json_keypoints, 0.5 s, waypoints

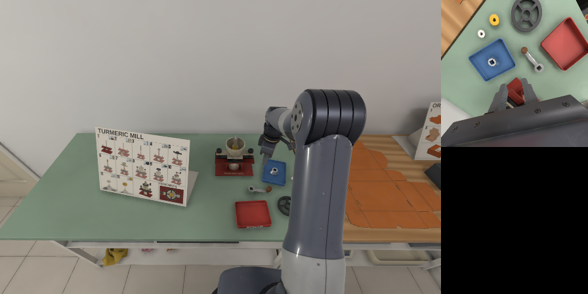R 579 23 157, 0 0 -100, -94 34 0, 32. Base. Camera 22 162 781, 70 7 -71, 11 -99 0
{"arm": {"points": [579.3, 22.8, 276.9, 604.0, 13.6, 156.9, 554.9, 31.5, 156.9]}, "base": [0.0, 0.0, 0.000]}

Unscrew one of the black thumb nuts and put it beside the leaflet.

{"arm": {"points": [642.3, 77.9, 308.3, 653.3, 53.9, 188.4, 632.2, 101.7, 188.2]}, "base": [0.0, 0.1, 0.000]}
